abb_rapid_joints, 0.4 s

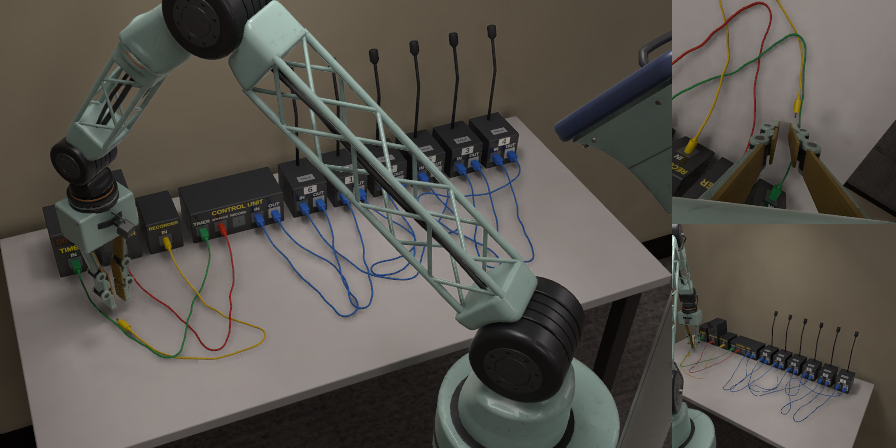R joints 49 46 99 1 36 16, 564 -601 49, 0 1 -100, 90 43 0, 19. Torso joints 52. Base. Camera 625 729 1317, -28 -70 -65, -93 37 0
MoveAbsJ [48.5,45.5,98.8,0.6,36.0,15.7], vmax, fine, tool0;
g_MoveTo 19.1;
Set_torso [52.0];
Set_base [0.0,0.0,0.0];

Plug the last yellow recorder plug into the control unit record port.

MoveAbsJ [48.4,47.1,99.3,0.3,33.6,16.2], vmax, fine, tool0;
Set_base [0.1,-0.1,0.0];
